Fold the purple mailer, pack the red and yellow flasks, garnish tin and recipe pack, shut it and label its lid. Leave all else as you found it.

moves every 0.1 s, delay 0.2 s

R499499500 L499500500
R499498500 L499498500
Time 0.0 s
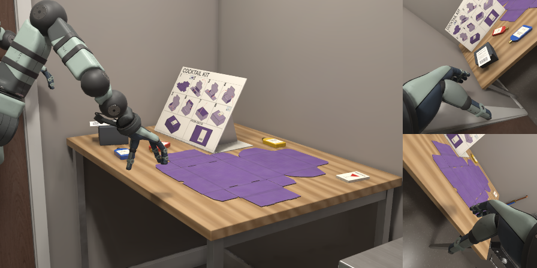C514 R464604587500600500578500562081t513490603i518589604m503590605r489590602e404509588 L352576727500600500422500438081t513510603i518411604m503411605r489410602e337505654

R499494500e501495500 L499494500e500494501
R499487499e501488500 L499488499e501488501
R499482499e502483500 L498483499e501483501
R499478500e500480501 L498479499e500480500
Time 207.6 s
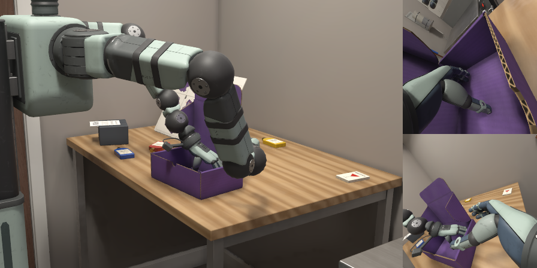C514 R522590584440517578580500561075t513496604i517583605m503583605r489583602e505532500 L509630626504600504408502538079t517505605i518410604m504417606r489410602e447527657

L526505516t493497500m498493500
L526505515500502500500t494498500m499495500
L525505516500502500500t495498500m499496499
L518505512t496498500
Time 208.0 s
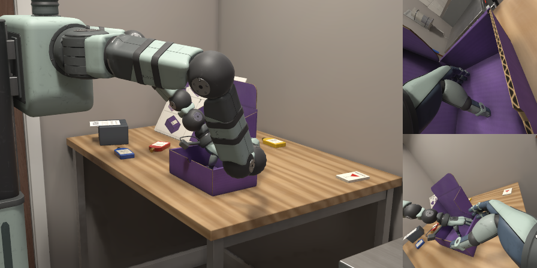C514 R523590584440517578580500561075t513496604i517583605m503583605r489583602e505532500 L521630632503600504409501541081t513508604i518410604m503410605r489410602e448533653

L507504507m499498500
L498500502t497497501
L492495498m500500501
L490486496t499499500m501502500
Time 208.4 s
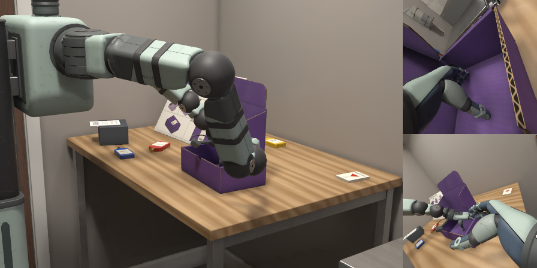C514 R523590584440517578580500561075t513496604i517583605m503583605r489583602e505532500 L526630635503600504409501541081t511509604i518410604m502407605r489410602e449537651

L490476495t501501500m501503500e498477511
L490467495t503503499
L490460495
L488456496500501500500
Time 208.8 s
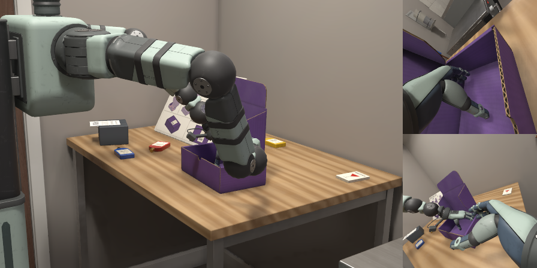C514 R523590584440517578580500561075t513496604i517583605m503583605r489583602e505531500 L522621633504600504409501541081t511508604i518410604m503410605r489410602e448526655

L485457498t501502500
L488469498t501501500
L494487500
L498497500
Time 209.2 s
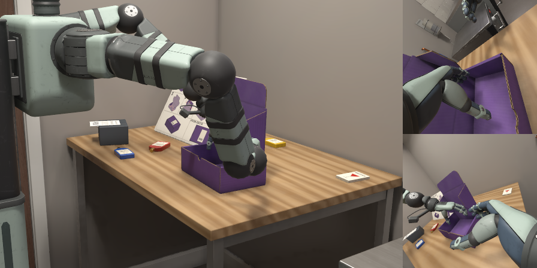C514 R523590584440517578580500561075t513496604i517583605m503583605r489583602e505531500 L517604631504600505409502542081t512511603i518410604m503410605r489410602e444509658

hold
hold
hold
L498500501
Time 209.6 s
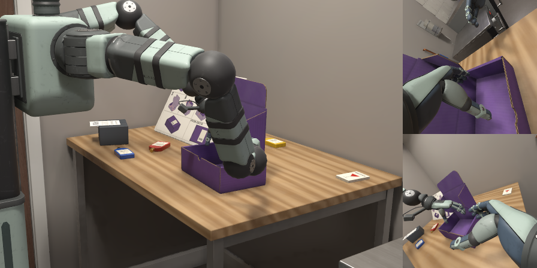C514 R523590584440517578580500561075t513496604i517583605m503583605r489583602e505531500 L517603631503600504409501542081t513511603i518410604m503410605r489410602e444508658

R497498501 L497500502
hold
hold
hold
hold
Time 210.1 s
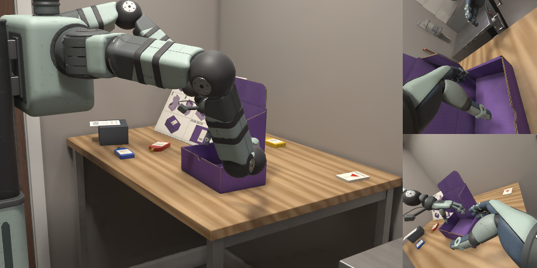C514 R522590584440517578580500561075t513496604i517583605m503583605r489583602e505531500 L517603632503600504409501542081t513511603i518410604m503410605r489410602e444508659

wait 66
L482495512t500493501i499507501m500503500r500502500
L465492525499500499500m500505500r500505500
L459494532t500495501i500505501m500505500
L460500535m500505500r500504500
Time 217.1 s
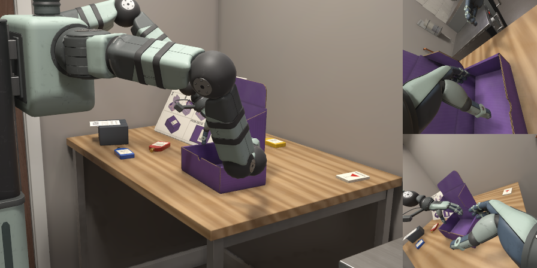C514 R523590584440517578580500561075t513496604i517583605m503583605r489583602e505531500 L510602637504600504409502542078t513505604i517416605m503413605r489413602e439504664

R499499500 L463503537e472498528
L466504538499499500500
L468505539
L469505541
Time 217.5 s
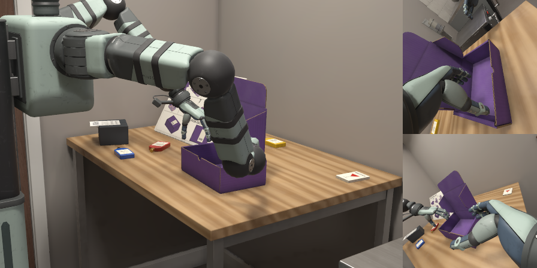C514 R522590584440517578580500561075t513496604i517583605m503583605r489583602e505531500 L494603653505600503409503541074t513504605i518417605m503417605r489416602e426502677

L470506543
L472507544
L475507545
L477507546
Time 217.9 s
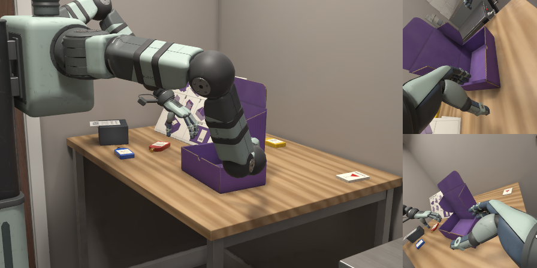C514 R522590584440517578580500561075t513496604i517583605m503583605r489583602e505531499 L480606674505600502409503541074t513504605i518417605m503418605r489417602e414503685

L480506546499500501500
L481505547
L483503548e485516510
L484502549
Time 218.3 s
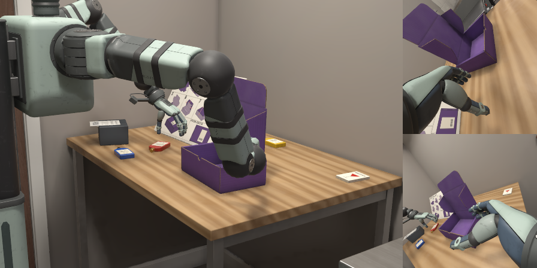C514 R522590584440517578580500561075t513496604i517583605m503583605r489583602e505531499 L473608692504600501409503541074t513504605i518417605m503418605r489417602e406508690

L484500549500499501500
L484499548
L483500546499500501500
L482502540499500501500
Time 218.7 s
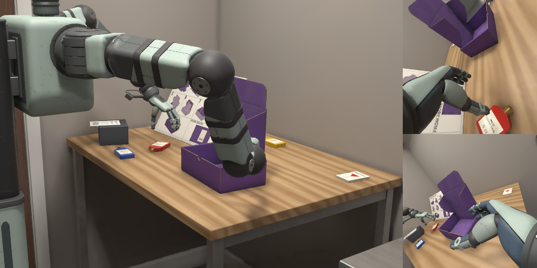C514 R522590584440517578580500561075t513496604i517583605m503583605r489583602e505531500 L466608714503600500409502540074t513504605i518417605m503418605r489417602e401515694

L488501524500500501500
L495500507
hold
hold
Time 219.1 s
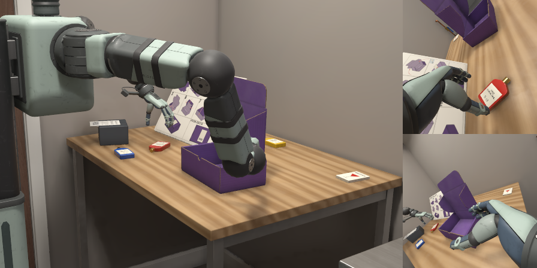C514 R522590584440518578580500561075t513496604i517583605m503583605r489583602e505531500 L461609725502600499409502541074t513504605i518417605m503418605r489417602e400522695

hold
hold
L500499499
L501499498
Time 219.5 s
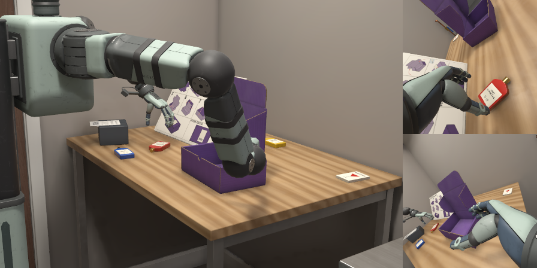C514 R522590584440517578580500561075t513496604i517583605m503583605r489583602e505531500 L462609725501600499409502541074t513504605i518417605m503418605r489417602e400522695

R500500499
L500499499
hold
hold
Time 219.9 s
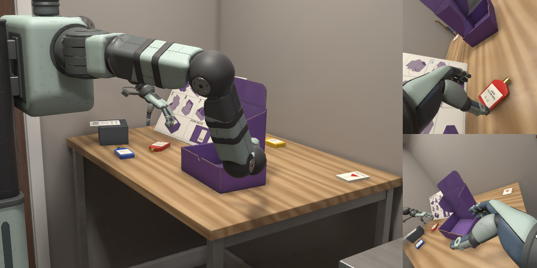C514 R523590584440517578580500561075t513496604i517583605m503583605r489583602e505532500 L462609725502600499409502541074t513504605i518417605m503418605r489417602e400522695

L498521497
L498542495
R499499500 L498544497
L499533499
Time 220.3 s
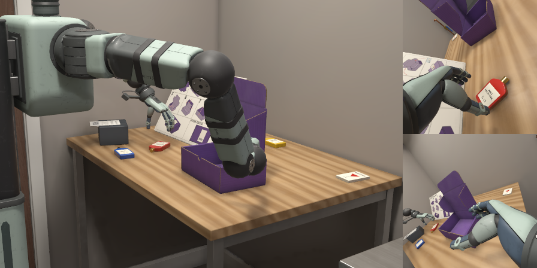C514 R523590584440517578580500561075t513496604i517583605m503583605r489583602e505532500 L462618724501600499409501541074t513504605i518417605m503418605r489417602e402530694

L498523499
L498514499
L499506499
hold
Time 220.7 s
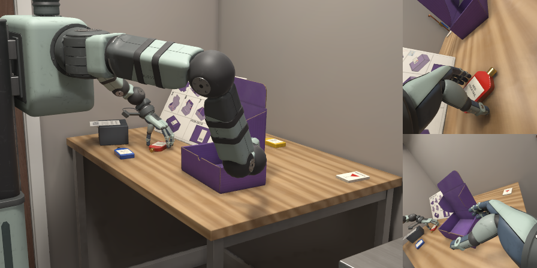C514 R523590584440517578580500561075t513496604i517583605m503583605r489583602e505531500 L462630724501600499409502541074t513504605i518417605m503418605r489417602e403542692

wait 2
Lt500496500i500505500m500504500r500503500
Lt500495500i500506500m500506500r500504500
Lt500494500i500506500r500504500
Lt500493500i500506500m500505500r500504500
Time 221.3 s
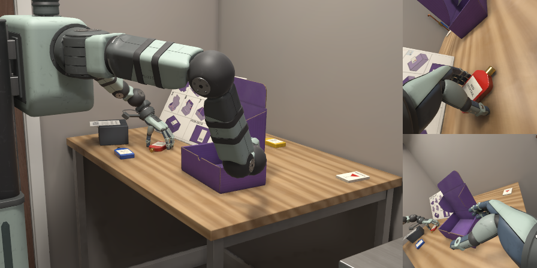C514 R523590584440517578580500561075t513496604i517583605m503583605r489583602e505531500 L462630724502600499409502541072t513504604i518420605m503419605r490418602e404543692

Lt500493500i500506500m500505500r500504500
Lt500493500i500506500m500505500r500505500
Lt500492500i500506500m500505500r500505500
Li500506500m500505500r500505500
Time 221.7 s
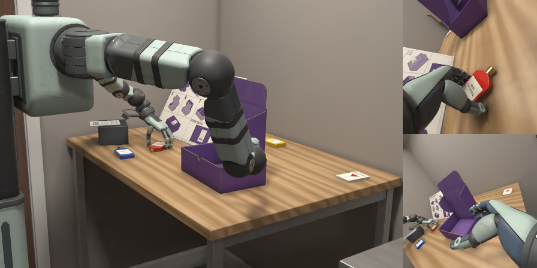C514 R523590584440517578580500561075t513496604i517583605m503583605r489583602e505531500 L462630724501600500409501541060t513499604i518428605m503426605r490423602e404543692

Lt500492500i500505500m500505500r500505500
Lt500497500i500500501m500505500r500505500
Lm500505500r500505500
Lt500494501i500502500m501500500r500506500
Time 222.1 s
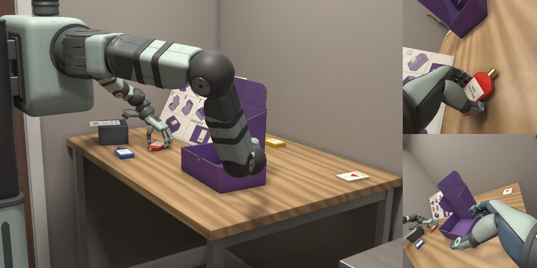C514 R523590584440517578580500561075t513496604i517583605m503583605r489583602e505532500 L462630724501600500409501541051t513496604i518432605m503432605r490431602e404543692

Lt500488500i500505499m500501500r500505500
Lt500481499i500508498m500502499r500502500
L499501498i500508499m500503499
hold
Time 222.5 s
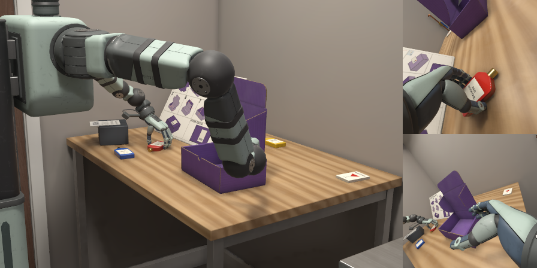C514 R523590584440517578580500561075t513496604i517583605m503583605r489583602e505531500 L462630724501600500409502541051t513496604i518434605m503432605r489433603e404543692

Lm500503500
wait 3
L499499499
L499496499
L499489499
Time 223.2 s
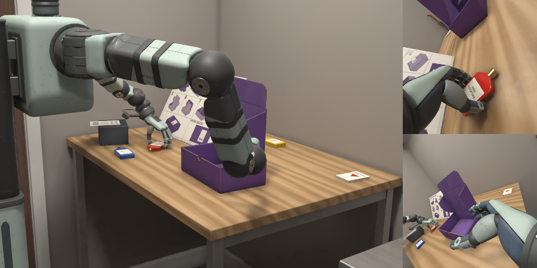C514 R523590584440517578580500561075t513496604i517583605m503583605r489583602e505532500 L462630724501600500409501541049t513495604i518434605m503433605r489433603e404542692

L499481499
L499473499
L500466499
L500471499
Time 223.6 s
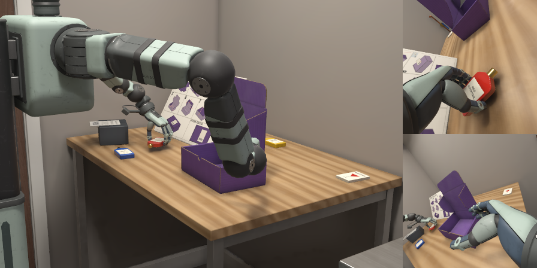C514 R523590584440517578580500561075t513496604i517583605m503583605r489583602e505531500 L462623724502600500409502541049t513495604i518433605m503433605r489432603e403534694

L499485499
hold
hold
L499499499
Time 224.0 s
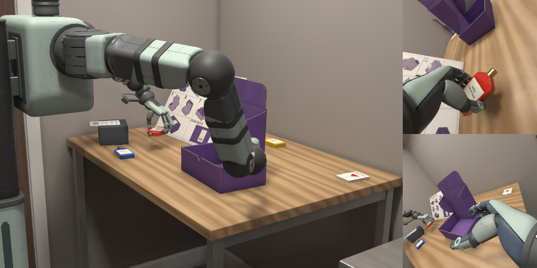C514 R523590584440517578580500561075t513496604i517583605m503583605r489583602e505531500 L462615724502600500409502541049t513495604i518433605m503433605r489432603e402527694

hold
hold
hold
L513496483499499500500
L527492466499498500500
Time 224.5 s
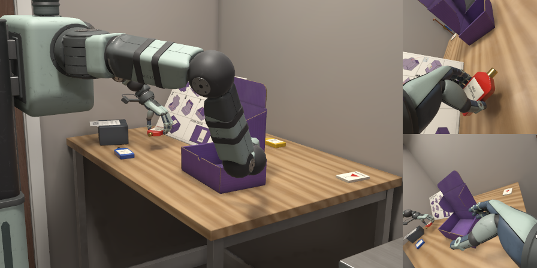C514 R523590584440517578580500561075t513496604i517583605m503583605r489583602e505531500 L462615724502600499409502541049t513495604i518433605m503433605r489432603e402526694

L530489457499497500500e514478495
L525488456499497500500e509479495
L520487454500498500500
L516487452500498500500
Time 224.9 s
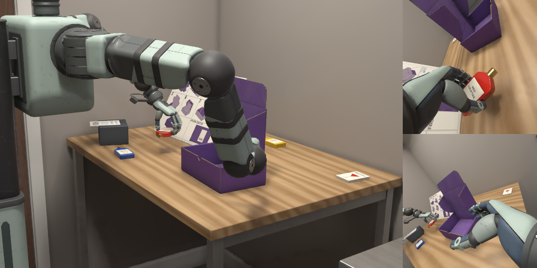C514 R523590584440517578580500561075t513496604i517583605m503583605r489583602e505531500 L473612707501600498407502537049t513495604i518433605m503432605r489432603e406517692

L512489452499497500500
L511490451499497500500
L511490451500498500500
L512490450500498500500
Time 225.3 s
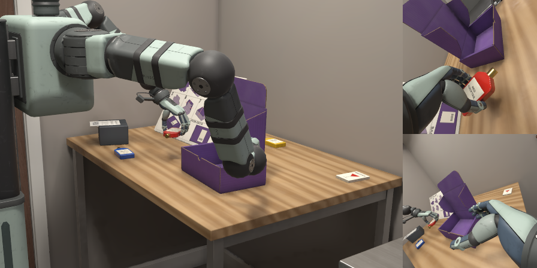C514 R523590584440517578580500561075t513496604i517583605m503583605r489583602e505531500 L480607686501600498406502533049t513495604i518433605m503432605r489432603e410507689

L514492452499497500500
L518492452499497499500
L523494455500497500500e525498483
L528496460501496500500
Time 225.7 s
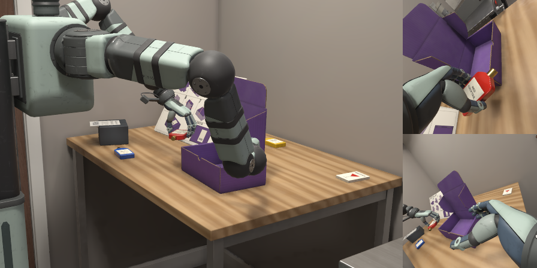C514 R523590584440517578580500561075t513496604i517583605m503583605r489583602e505531500 L486604664502600498404502529049t513495604i518433605m503432605r489432603e418502683

L535498466500496500500
L540501473500496500500
L542507482501497500500
L540512491501497499500
